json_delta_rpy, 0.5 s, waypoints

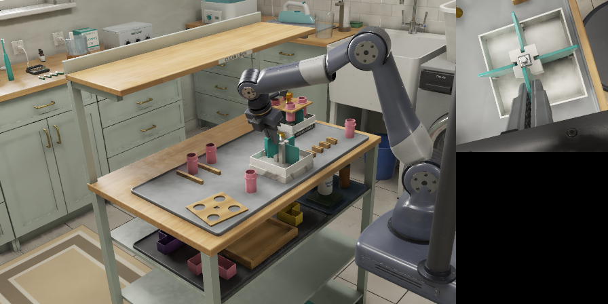R 512 70 130, 0 -41 -91, -100 -2 0, 3. Base. Camera -414 1158 761, 65 -63 -42, -71 -70 -5

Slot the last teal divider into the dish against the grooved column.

{"arm": {"position": {"x": 0.1, "y": 0.3, "z": -12.2}, "grip": 0.00}, "base": {"forward": -0.1, "left": 0.0, "turn_left": 0.0}}
